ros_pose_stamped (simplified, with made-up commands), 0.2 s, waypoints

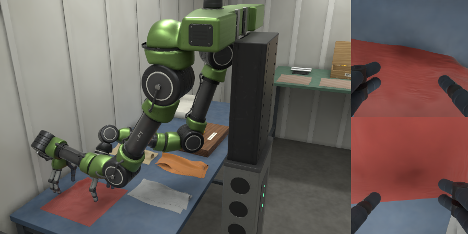R 430 136 919, 0 -2 -100, -2 -100 2, 78, tips 0 -48 146, 12 47 147, -12 47 147. L 611 156 918, 0 2 -100, 0 -100 -2, 78, tips 0 48 145, 12 -47 147, -12 -47 147. Base. Camera -304 1018 1690, 39 -84 -38, -91 -42 -1
right_pose: {position: {x: 0.4297, y: 0.1357, z: 0.9193}, orientation: {x: 1.000, y: -0.009, z: 0.000, w: 0.009}}
right_gripper: {position: 0.0781}
right_thumb: {thumb_x: 0.0000, thumb_y: -0.0484, thumb_z: 0.1458}
right_index: {index_x: 0.0115, index_y: 0.0468, index_z: 0.1472}
right_middle: {middle_x: -0.0115, middle_y: 0.0468, middle_z: 0.1471}
left_pose: {position: {x: 0.6106, y: 0.1560, z: 0.9180}, orientation: {x: -1.000, y: 0.001, z: -0.001, w: 0.009}}
left_gripper: {position: 0.0781}
left_thumb: {thumb_x: 0.0000, thumb_y: 0.0484, thumb_z: 0.1455}
left_index: {index_x: 0.0115, index_y: -0.0471, index_z: 0.1469}
left_middle: {middle_x: -0.0115, middle_y: -0.0466, middle_z: 0.1468}
base: {forward: 0.0000, left: 0.0000, turn_left: 0.000}

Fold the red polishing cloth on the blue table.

right_pose: {position: {x: 0.4315, y: 0.1475, z: 0.9226}, orientation: {x: 1.000, y: -0.009, z: 0.001, w: 0.008}}
right_gripper: {position: 0.0906}
right_thumb: {thumb_x: 0.0000, thumb_y: -0.0546, thumb_z: 0.1458}
right_index: {index_x: 0.0115, index_y: 0.0534, index_z: 0.1471}
right_middle: {middle_x: -0.0115, middle_y: 0.0533, middle_z: 0.1470}
left_pose: {position: {x: 0.6081, y: 0.1442, z: 0.9201}, orientation: {x: -1.000, y: 0.010, z: -0.001, w: 0.009}}
left_gripper: {position: 0.0900}
left_thumb: {thumb_x: 0.0000, thumb_y: 0.0546, thumb_z: 0.1454}
left_index: {index_x: 0.0115, index_y: -0.0535, index_z: 0.1469}
left_middle: {middle_x: -0.0115, middle_y: -0.0526, middle_z: 0.1468}
base: {forward: 0.0001, left: 0.0000, turn_left: 0.000}
